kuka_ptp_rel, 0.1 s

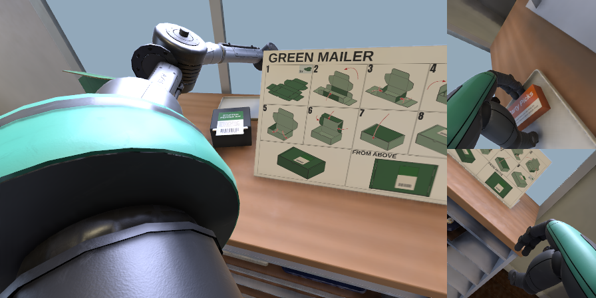R joints 52 100 -53 131 126 -29 -46, 412 -218 97, 20 27 -94, 54 77 33, 31, tips 15 24 125, 24 70 125, 6 70 125, -10 40 66, -21 39 60. L joints -66 116 45 54 160 -46 -95, 599 531 22, 26 13 -96, -67 74 -8, 63, tips 15 -8 124, 23 -86 125, 7 -86 126, -10 -41 66, -21 -39 59. Torso joints 233. Base. Head 62 38. Camera 100 76 422, 28 70 -66, 88 -47 -12

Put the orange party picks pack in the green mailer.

R: PTP_REL {A1 0.01, A2 -0.01, A3 -0.02, A4 -0.03, A5 0.05, A6 -0.01, A7 -0.05}
R: GRIP(31.2)
L: GRIP(53.6)
L: SET_index({index_x 0.0, index_y 1.3, index_z 0.0})
L: SET_middle({middle_x 0.0, middle_y 0.9, middle_z 0.0})
